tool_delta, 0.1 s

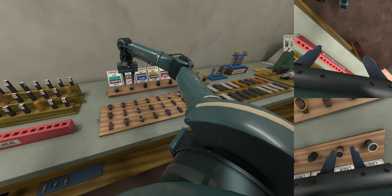R -112 273 558, 0 100 0, -96 0 -29, 38. L -426 125 36, 0 100 0, -67 0 -74, 110. Base. Head -48 35. Camera 332, 0 57 82, 100 0 0

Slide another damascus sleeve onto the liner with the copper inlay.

R533531495500500500500 L500500500 B500500500
